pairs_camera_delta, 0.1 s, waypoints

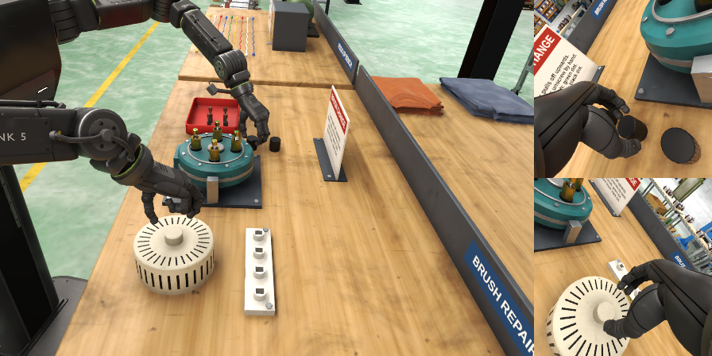R -161 61 666, -7 82 56, 91 -18 38, 46, tips 12 10 104, 20 68 105, 6 69 105, -9 33 56, -18 32 50. L -41 -111 1085, -7 82 56, -78 -40 48, 39, tips 12 -14 104, 20 -65 106, 6 -65 106, -8 -34 55, -18 -33 50. Base. Camera 1435, 7 -82 -56

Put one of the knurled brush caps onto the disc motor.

R: position x=+0 y=+0 z=-1 rotation rx=+0.9 ry=-0.1 rz=-0.3 thumb thumb_x=+0 thumb_y=+0 thumb_z=+0 index index_x=+0 index_y=+0 index_z=+0 middle middle_x=+0 middle_y=+0 middle_z=+0 ring ring_x=+0 ring_y=+0 ring_z=+0 little little_x=+0 little_y=+0 little_z=+0 | L: position x=+0 y=+5 z=+3 rotation rx=+0.0 ry=-0.4 rz=-0.4 grip=-10 thumb thumb_x=+0 thumb_y=-5 thumb_z=+0 index index_x=+0 index_y=+5 index_z=+0 middle middle_x=+0 middle_y=+5 middle_z=+0 little little_x=+1 little_y=+0 little_z=-1 | base forward=+0 left=+0 turn_left=+0.0
